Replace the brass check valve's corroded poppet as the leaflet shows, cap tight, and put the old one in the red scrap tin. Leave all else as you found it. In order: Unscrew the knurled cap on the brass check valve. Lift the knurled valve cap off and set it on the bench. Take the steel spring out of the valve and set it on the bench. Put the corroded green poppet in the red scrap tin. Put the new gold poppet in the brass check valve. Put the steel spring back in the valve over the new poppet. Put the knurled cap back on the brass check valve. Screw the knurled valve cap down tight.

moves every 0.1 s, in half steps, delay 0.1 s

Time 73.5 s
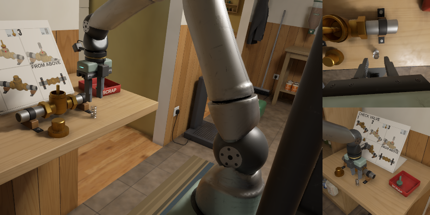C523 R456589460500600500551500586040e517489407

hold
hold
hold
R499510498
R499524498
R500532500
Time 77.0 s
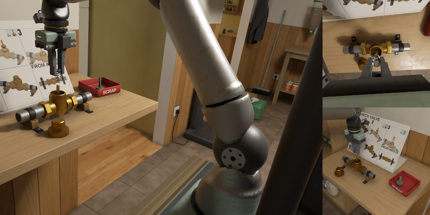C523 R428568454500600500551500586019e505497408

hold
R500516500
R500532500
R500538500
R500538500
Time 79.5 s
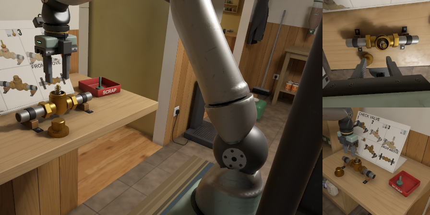C523 R432570443500600500551500586051e509492403

R526530423
R521548443
R513566467
R505570485
R500554496
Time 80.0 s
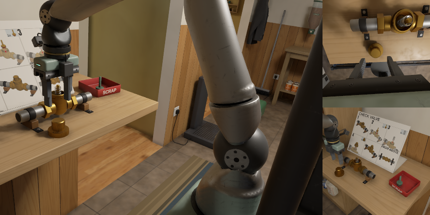C523 R438582428500600500551500586056e515487396

R499530498
R500512500
hold
hold
R500516500
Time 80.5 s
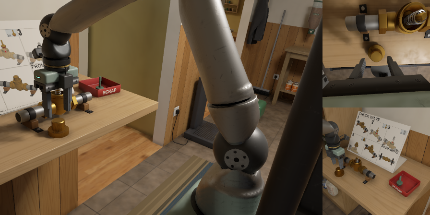C523 R438588427500600500551500586056e513489396

R500532500
R500540500
R503538501
R501532502
R500522500
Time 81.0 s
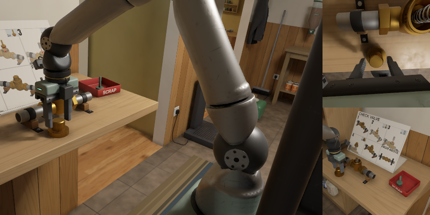C523 R438597427500600500551500586056e510491398

hold
R500502500
R500500500500500500460
R500500500500500500460
R500500500500500500460
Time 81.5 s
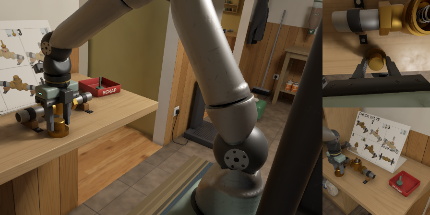C523 R438599427500600500551500586035e508491398

R500500500500500500490
R500500500500500500490
R500500500500500500490
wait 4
R500482500500482500500
R500462500500460500500
R500446500500432500500
R498436501500408500500
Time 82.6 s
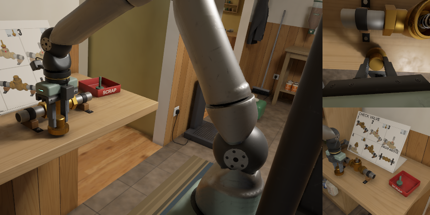C523 R438595427500600500538500593036e511490398

R498430501500396500500
R501430502500394500500
R499438505500394500500
R496444512500392500500
R492454521500392500500
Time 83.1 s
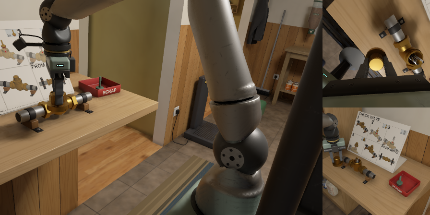C523 R438577428500600500446500584036e518487400

R488464531500394500500
R485476542500394500500
R482486548500392500500
R480494556500394500500
R476498561500394500500
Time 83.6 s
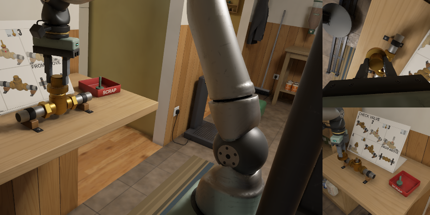C523 R435568437500600500400500497036e517490408

R476502561501396502500
R480502556501404502500
R485500544500426500500
R490500530500452500500
R494500513500476500500
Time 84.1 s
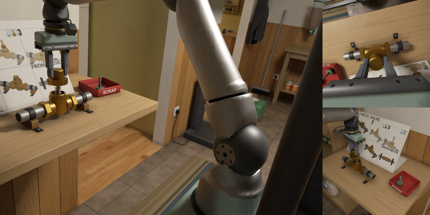C523 R429569453500600500441500420036e513498421

R499498503
R500498500
hold
R500502500
R500514500
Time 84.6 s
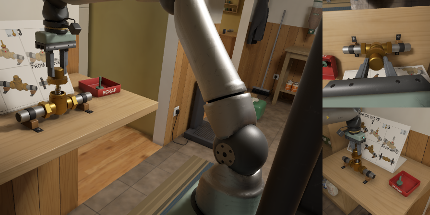C523 R428569454500600500449500414036e512499422

R502528499
R502534499
R500534500
R500528500
R500520500
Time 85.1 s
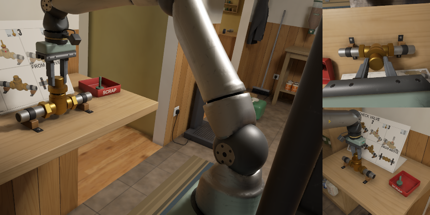C523 R428577454500600500449500414036e511500424

R500508500
hold
hold
R500500500500546500500
R500502500500592500500
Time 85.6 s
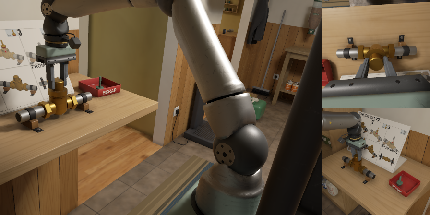C523 R428578454500600500445500416036e511500424

R500502500500608500500
R500502500500608500500
R500502500500608500500
R500502500500608500500
R500502500500610500500
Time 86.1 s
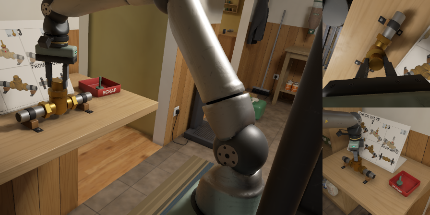C523 R428578454500600500400500503036e508499419

R500502500500610500500
R500502500500608500500
R500502500500608500500
R500502500500610500500
R500502500500610500500
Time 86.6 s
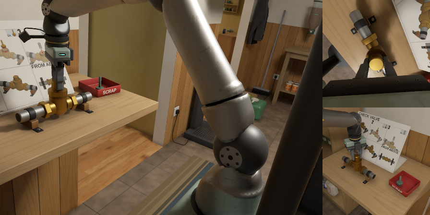C523 R428579454500600500453500588036e506498413

R500502500500608500500
R500502500500608500500
R500502500500610500500
R500502500500610500500
R501502502500608500500
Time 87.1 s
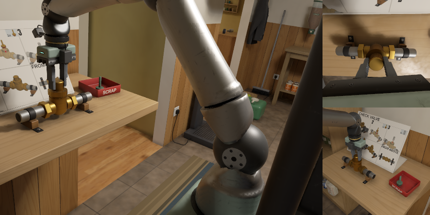C523 R428579454500600500544500590036e503498408

R501502502500608500500e481506476
R501502502500610500500
R501502502500610500500
R501502502500608500500
R501502502500608500500
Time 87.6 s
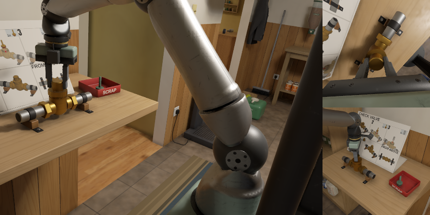C523 R428579454500600500600500497036e499499401

R501502502500610500500
R501502502500610500500
R501502502500608500500
R501502502500608500500
R501502502500610500500
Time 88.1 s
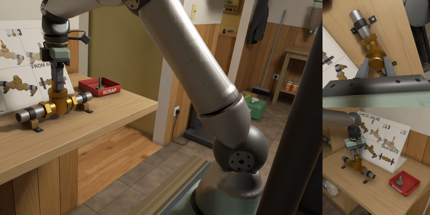C523 R428579454500600500557500418036e495500396

R501502502500610500500
R501502502500608500500
R501502502500606500500
R501502502500590500500
R501502502500570500511e482512478
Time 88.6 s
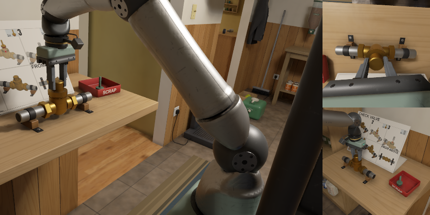C523 R428579454500600500450500413036e490503391

R501502502500540500500
hold
hold
hold
hold
R500500500500454500500
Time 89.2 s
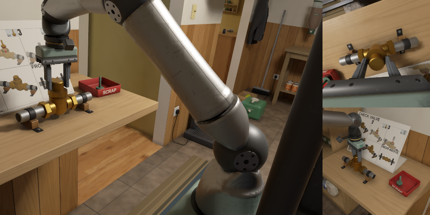C523 R428579455500600500431500428047e488505388

R500500500500406500500
R500500500500392500500
R500500500500392500500
R500500500500390500500
R500500500500392500500
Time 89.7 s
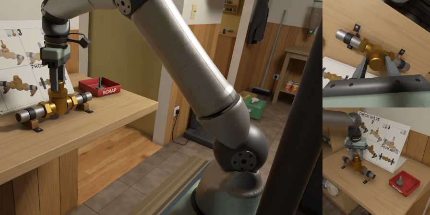C523 R428579455500600500510500401047e492502393

R500500500500392500500
R502500499500390500500
R500500500500390500500
R500500500500392500500
R500500500500392500500
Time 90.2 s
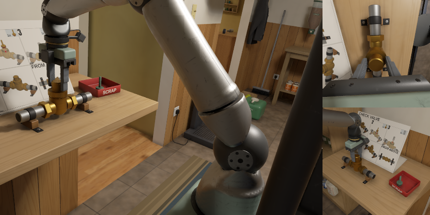C523 R428579454500600500591500459047e496499398

R500498500500390500500
R500500500500390500500
R500500500499392498500
R500500500499392498500
R500500500500392500500e508500514
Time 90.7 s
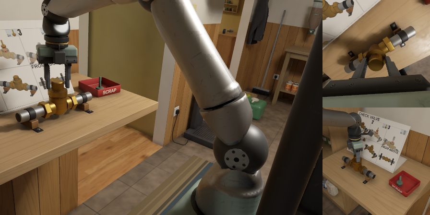C523 R428579455500600500581500558047e500498404

R500500500500392500500
R499500498500390500500
R500500500500390500500
R502500499500392500500
R500500500500392500500
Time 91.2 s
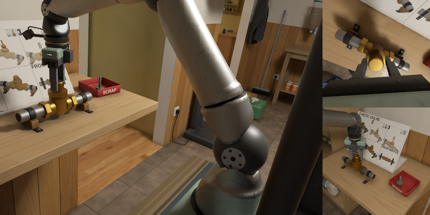C523 R428579454500600500500500600047e503498409

R500500500500392500500
R500500500500392500500
R500500500500392500500
R500500500500390500500
R500500500500390500500
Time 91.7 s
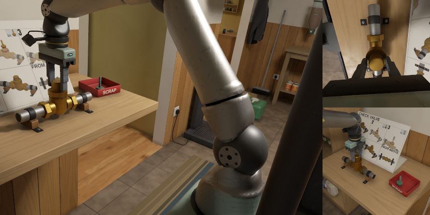C523 R428579454500600500414500551047e506498414

R500502500500392500500
R500502500500392500500
R500500500500392500500
R500500500500394500500
R500500500500410500500
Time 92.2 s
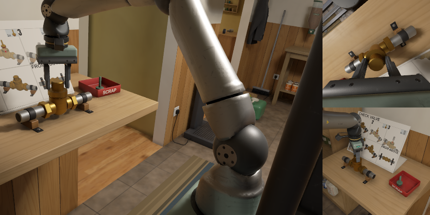C523 R428579454500600500418500442047e509499420

R500500500500432500500
R500500500500462500500
hold
hold
R500500500500500500460
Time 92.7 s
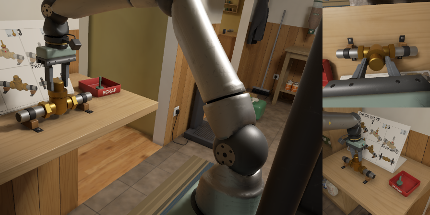C523 R428579454500600500450500414047e511500423

R500500500500500500460
R500500500500500500460
R500500500500500500490
R500500500500500500490
R500500500500500500490
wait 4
R500500500500546500500
R500500500500594500500
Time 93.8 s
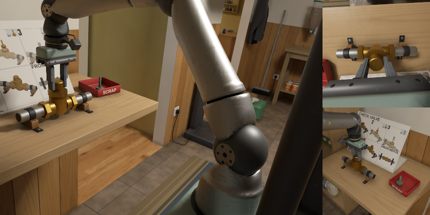C523 R428579454500600500446500416036e511500423

R500500500500608500500
R501500502500608500500
R501500502500610500500
R501500502500610500500
R501500502500608500500
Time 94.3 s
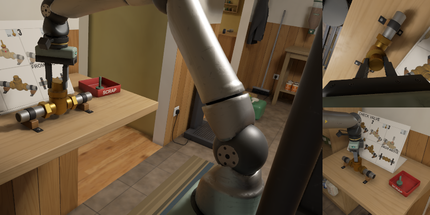C523 R428579454500600500400500504036e508499418

R501500502500608500500
R501500502500610500500
R501500502500610500500
R501500502500608500500
R501500502500610500500e485498474
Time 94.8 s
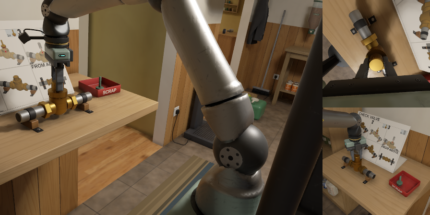C523 R428579454500600500453500588036e505498412

R501500502500610500500
R501500502500608500500
R501500502500608500500
R501500502500608500500
R501500502500610500500
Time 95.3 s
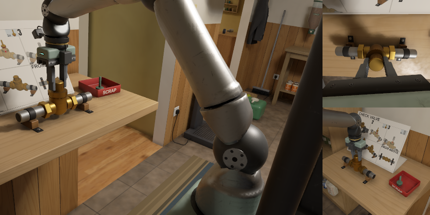C523 R428579454500600500552500585036e502498406

R501500502500610500500
R501500502500608500500
R501500502500608500500
R501500502500608500500
R500500500500610500500
